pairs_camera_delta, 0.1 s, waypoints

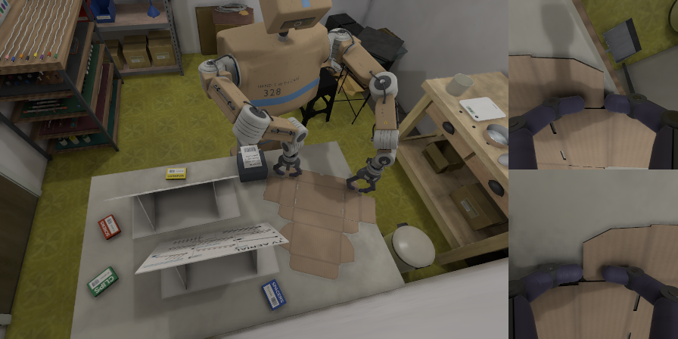R 150 26 1135, 3 53 84, 98 17 -14, 18, tips 0 -18 130, 0 16 130. L 454 94 1113, -17 62 76, 96 27 0, 18, tips 0 19 130, 0 -16 130. Base. Camera 973, 6 -52 -85

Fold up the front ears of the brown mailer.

R: position x=+8 y=-1 z=-6 rotation rx=+0.2 ry=+0.1 rz=+0.0 grip=+4 thumb thumb_x=+0 thumb_y=-1 thumb_z=+2 index index_x=+0 index_y=+4 index_z=+3 | L: position x=-10 y=-5 z=-5 rotation rx=+0.4 ry=-0.2 rz=+0.2 grip=+3 thumb thumb_x=+0 thumb_y=+0 thumb_z=-1 index index_x=+0 index_y=-4 index_z=+3 | base forward=+0 left=+0 turn_left=+0.0
